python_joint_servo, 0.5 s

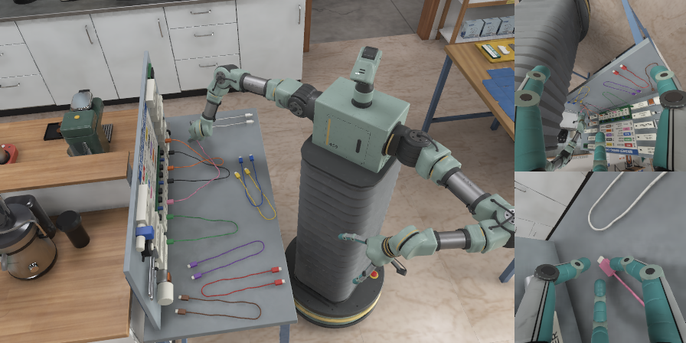R joints -2 89 -64 79 60 -59 -18, 96 -813 39, -28 -65 -71, 28 65 -71, 32, tips 0 -24 147, 21 12 146, -21 12 147. L joints 95 71 -96 122 -88 76 52, 383 230 286, -2 -53 -85, 88 39 -27, 142, tips 0 82 147, 71 -41 147, -71 -41 147. Torso joints 481. Base. Camera 1120 437 1491, -51 -43 -74, -61 79 -4
right.servo_j([-0.040, 1.556, -1.115, 1.384, 1.049, -1.026, -0.322])
right.gripper.move(0.032)
right.move_thumb(0.000, -0.024, 0.147)
right.move_index(0.021, 0.012, 0.146)
right.move_middle(-0.021, 0.012, 0.147)
left.servo_j([1.657, 1.239, -1.674, 2.130, -1.536, 1.334, 0.904])
left.gripper.move(0.142)
left.move_thumb(0.000, 0.082, 0.147)
left.move_index(0.071, -0.041, 0.147)
left.move_middle(-0.071, -0.041, 0.147)
torso.move(0.481)
base.move(0.000, 0.000, 0.000)

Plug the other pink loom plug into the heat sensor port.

right.servo_j([-0.034, 1.489, -1.108, 1.296, 1.033, -1.006, -0.361])
right.gripper.move(0.033)
right.move_thumb(0.000, -0.025, 0.147)
left.servo_j([1.657, 1.238, -1.674, 2.130, -1.537, 1.334, 0.906])
